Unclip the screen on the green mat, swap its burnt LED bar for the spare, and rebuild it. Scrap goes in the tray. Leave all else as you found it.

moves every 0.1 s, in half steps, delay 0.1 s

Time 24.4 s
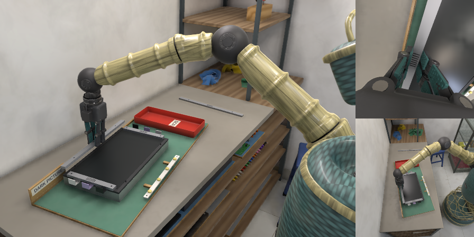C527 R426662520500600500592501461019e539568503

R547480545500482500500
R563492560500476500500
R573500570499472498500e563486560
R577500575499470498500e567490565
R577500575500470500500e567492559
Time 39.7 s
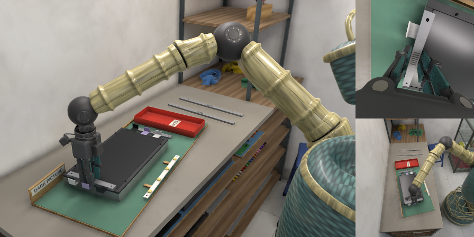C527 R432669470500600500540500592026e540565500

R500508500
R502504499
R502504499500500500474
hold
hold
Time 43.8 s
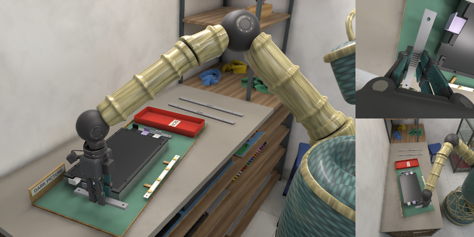C527 R446668444500600500540500592019e543555490

R506556491e480520497
R502534499e487512500
R501518502e493508500
R500510500e497504500
Re499502498
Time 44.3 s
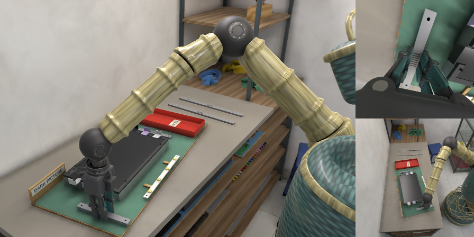C527 R447679442500600500540500592019e539559488

R500500500500500500515
hold
hold
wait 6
R501500502
hold
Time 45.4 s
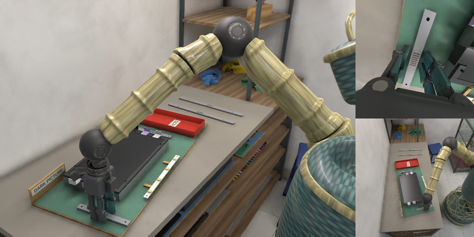C527 R446680442500600500540500592034e539559488

hold
hold
R500488500
R500474500
R500454500
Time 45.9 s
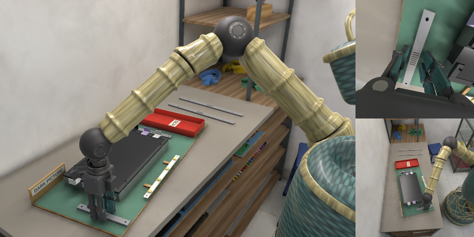C527 R447678442500600500540500592034e539559488

R498438507502500499496e522480506
R492434523e521484512
R486442538503500500500e518488514
R481462552504500499500
R479480558505500496500
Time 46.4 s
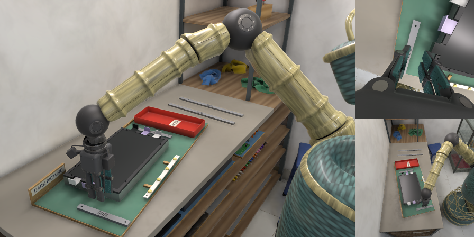C527 R444662448500600502539499592030e544554490

R483494548503500498500
R489498528
R497498512503500500500
hold
hold
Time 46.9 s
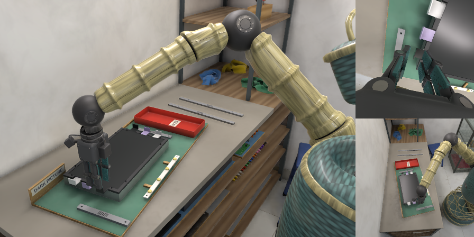C527 R441661457502600504540496592030e544555493

R500508500500500500483
R498518501
R498530501
R501538502e489516506
R501532502e490516507
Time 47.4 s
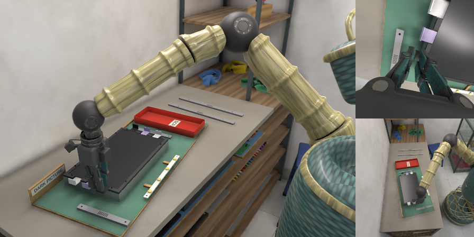C527 R441666458502600504540496592013e543557493

R501522502e492510503
R500514500e496504501
R502508499e497502500
R500504500e498502501
hold
hold
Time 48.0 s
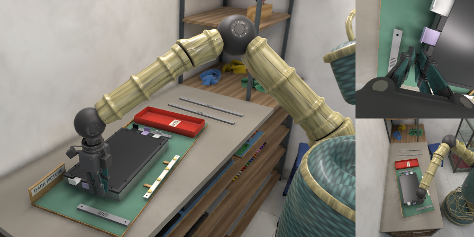C527 R441670458502600504540496592013e541559494

R500504500500500500487
hold
hold
hold
R500502500502500499500
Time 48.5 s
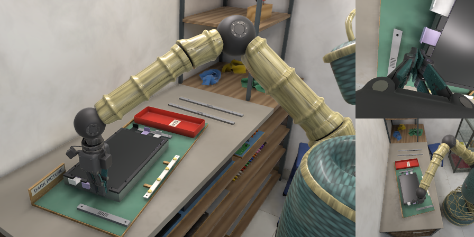C527 R441670458502600504540496592002e541559494

R500498500503500498500
R502492499506500498500
R502486499509500496500
R500484500510500497500
R499486498510500497500
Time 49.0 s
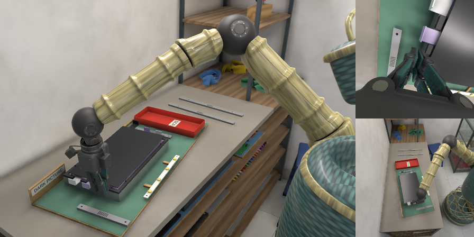C527 R441669458504600507540492591002e541558491

R500490500
hold
R500498500504500499500
hold
hold
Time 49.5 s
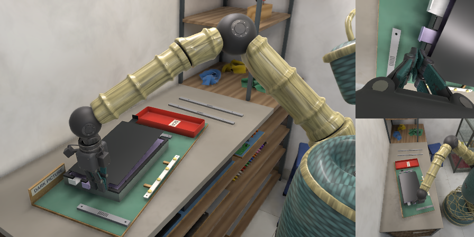C527 R441667458505599511539488591002e540557488

R501490502
R504482505
R511482512502498499500
R522488523502494499500
R536492541503490500500e535488539
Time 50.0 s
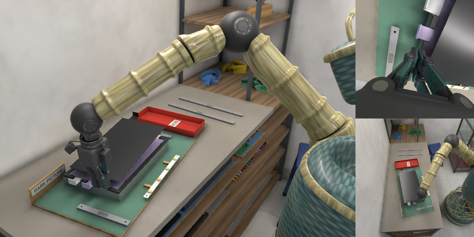C527 R443665460505599511538488592002e542556489

R551496554503486500500e546486551
R563498567502484499500
R569498575503482498500
R572498579503480498500e570484563
R573498580503482498500
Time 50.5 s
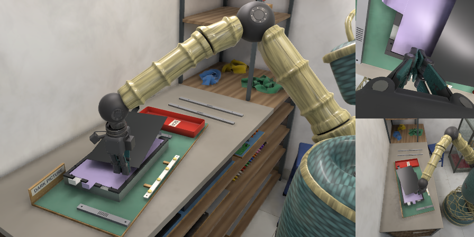C527 R458664477503599512523488597002e556551503

R574500582502482499500
R573498577503480500500e581494561
R573498577504480499500
R573500580503482498500
R573498580502482499500e588506557
